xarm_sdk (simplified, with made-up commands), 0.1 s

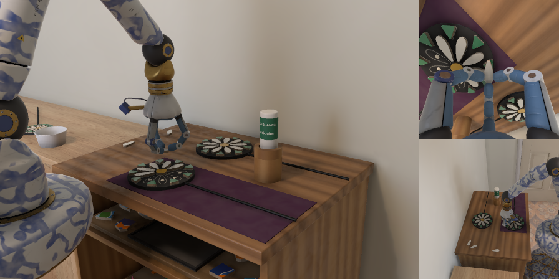R 439 -24 42, 1 1 -100, 97 23 1, 17, tips 0 -18 133, 14 8 133, -14 7 132. Base. Camera -233 -760 391, 72 62 -31, 65 -76 -3
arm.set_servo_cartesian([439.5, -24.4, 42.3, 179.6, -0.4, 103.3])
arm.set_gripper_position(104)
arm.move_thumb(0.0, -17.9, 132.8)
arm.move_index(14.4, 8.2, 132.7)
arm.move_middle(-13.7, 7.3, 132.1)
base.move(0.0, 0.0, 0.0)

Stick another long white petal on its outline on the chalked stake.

arm.set_servo_cartesian([428.1, -66.9, 40.1, 179.8, -0.2, 101.6])
arm.set_gripper_position(15)
arm.move_thumb(0.0, -12.4, 129.3)
arm.move_index(8.4, 1.2, 127.6)
arm.move_middle(-10.2, 4.8, 129.1)
base.move(0.0, 0.1, 0.0)
